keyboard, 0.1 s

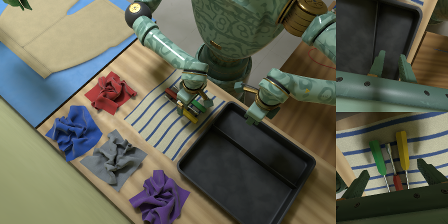R 95 886 437, 2 100 -1, -67 1 -75, 103. L 289 783 333, 1 100 0, 65 -1 76, 30. Base. Camera 933, 1 91 41, 100 -1 0

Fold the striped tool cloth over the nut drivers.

R> d1 f6 s1 x8
